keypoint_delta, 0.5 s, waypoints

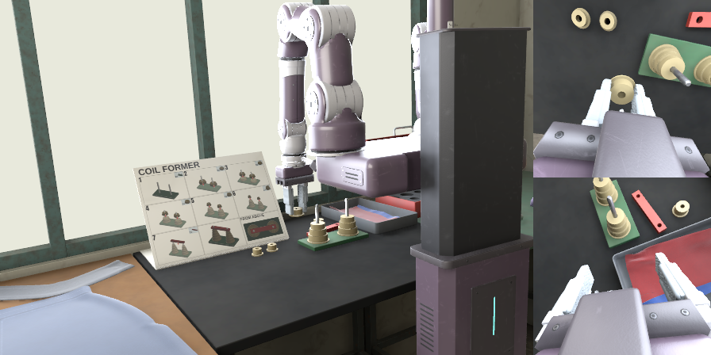R 355 312 1439, -64 73 -22, -30 2 95, 93. L 61 327 1269, -1 100 1, 87 0 48, 33. Base. Camera 460, -1 18 98, 100 7 0

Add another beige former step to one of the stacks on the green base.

R500500500501500501501500501 L551480556493500494510501504 B500500500
